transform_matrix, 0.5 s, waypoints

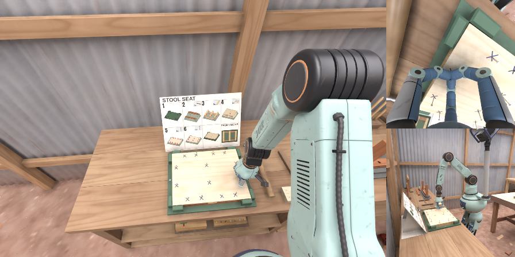R 372 -50 825, 0 0 -100, 0 100 0, 0, tips 0 -6 130, 6 3 130, -5 4 130. Base. Head -5 48. Camera 46 203 1564, 67 -6 -74, -9 -100 0
matrix: -1.000 0.002 0.001 0.372 0.002 1.000 0.003 -0.050 -0.001 0.003 -1.000 0.825; gripper: 0.000; thumb: 0.000 -0.006 0.130; index: 0.006 0.003 0.130; middle: -0.005 0.004 0.130
base: 0.000 0.000 0.000
head: -0.086 0.839

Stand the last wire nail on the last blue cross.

matrix: -1.000 0.001 -0.004 0.372 0.001 1.000 0.003 -0.050 0.004 0.003 -1.000 0.824; gripper: 0.019; thumb: 0.000 0.012 0.116; index: -0.018 -0.010 0.108; middle: 0.018 -0.010 0.107
